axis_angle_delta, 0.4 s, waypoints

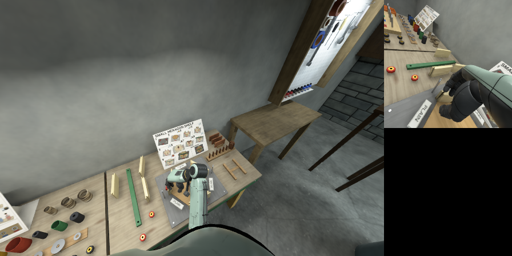R 350 281 154, -12 1 -99, -2 100 1, 35, tips 19 29 149, 31 83 150, 8 83 150, -13 49 80. Base. Head 28 42. Camera 104 38 939, 66 34 -67, 46 -89 0

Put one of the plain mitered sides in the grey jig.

position: -3.5 11.5 -0.2; rotation: 0.03 -0.13 0.99 28.8; gripper: 3.5; thumb: 0.0 0.0 0.0; index: 0.0 0.0 0.0; middle: 0.0 0.0 0.0; ring: 0.0 0.0 0.0
base: 0.0 0.0 0.0
